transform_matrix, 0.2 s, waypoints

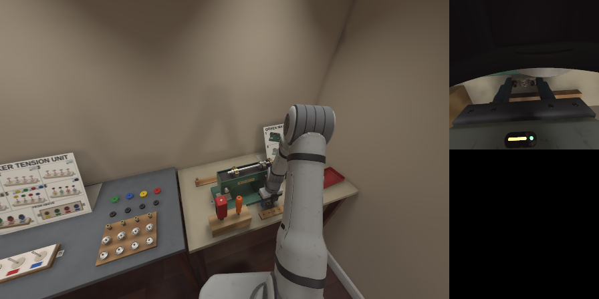R 494 -103 14, 0 0 -100, 28 -96 0, 49. Base. Camera 11 146 767, 79 -3 -62, -4 -100 0
matrix: 0.960 0.281 0.002 0.494 0.281 -0.960 -0.002 -0.103 0.001 0.003 -1.000 0.014; gripper: 0.049
base: 0.000 0.000 0.000

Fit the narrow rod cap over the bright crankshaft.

matrix: 0.960 0.280 0.003 0.493 0.280 -0.960 -0.003 -0.103 0.002 0.004 -1.000 0.042; gripper: 0.037
